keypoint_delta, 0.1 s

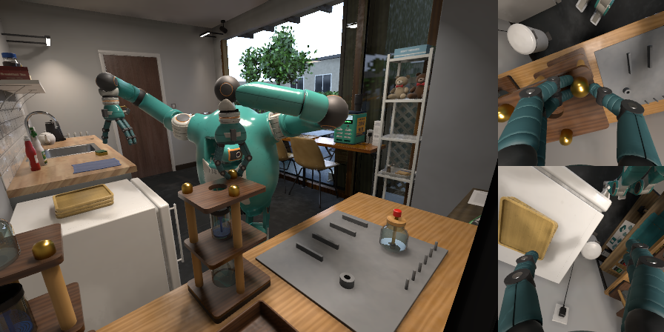R -558 158 1002, -1 100 0, 95 1 -31, 126, tips 0 -75 146, 12 74 147, -12 74 147. L -57 217 680, 0 100 0, 96 0 28, 22, tips 0 20 145, 12 -20 147, -12 -18 147. Base. Camera 1315, -1 28 96, 100 5 0

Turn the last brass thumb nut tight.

R500500500 L500500500508500502493500498t500505500i500495500m500495500 B500500500
